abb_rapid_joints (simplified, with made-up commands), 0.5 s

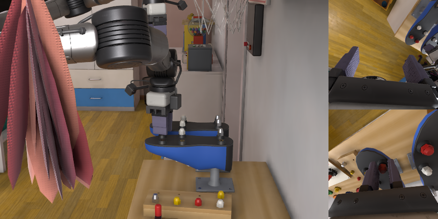R joints 98 12 -110 89 99 -73 104, 524 12 153, 0 0 -100, 49 87 0, 22. L joints 111 50 -96 94 104 -97 -129, 545 297 362, 5 -4 -100, 13 -99 4, 94. Torso joints 240. Camera 375 -1044 500, 14 95 -27, 99 -15 -1
T_ROB_R: MoveAbsJ [98.1,11.5,-109.5,88.8,98.6,-72.6,103.8], v10, fine, tool0;
T_ROB_R: g_MoveTo 22.0;
T_ROB_L: MoveAbsJ [111.3,50.4,-95.5,93.8,103.9,-96.7,-128.6], v10, fine, tool0;
T_ROB_L: g_MoveTo 94.0;
Set_torso [239.9];

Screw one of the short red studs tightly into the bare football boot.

T_ROB_R: MoveAbsJ [96.2,12.3,-106.7,89.0,96.5,-74.8,33.9], v30, fine, tool0;
T_ROB_L: MoveAbsJ [111.4,50.3,-95.5,93.8,104.0,-96.8,-128.6], v10, fine, tool0;
Set_torso [238.6];
